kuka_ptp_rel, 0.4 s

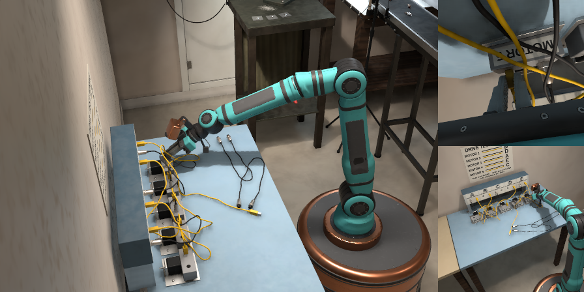R joints 21 5 110 56 16 -63, 819 -241 64, 83 -8 -54, 10 99 0, 12. Base. Camera 1071 1380 1283, -22 -77 -59, -95 31 -4

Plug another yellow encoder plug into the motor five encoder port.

PTP_REL {A1 0.07, A2 -0.31, A3 0.09, A4 -0.36, A5 0.11, A6 0.37}
GRIP(0.0)
